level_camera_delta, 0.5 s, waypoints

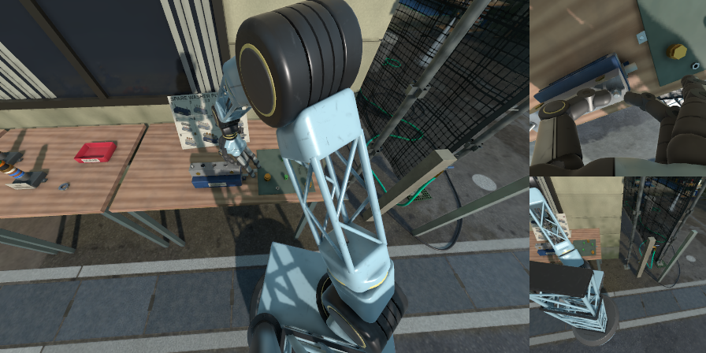R -141 670 548, 0 100 -1, 91 0 -42, 19, tips 0 -23 158, 30 109 169, 0 20 160, -30 110 169. Base. Camera 1626, 0 82 57, 100 0 0

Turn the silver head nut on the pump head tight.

R500500502500404501501t500499500i500515488r500514489
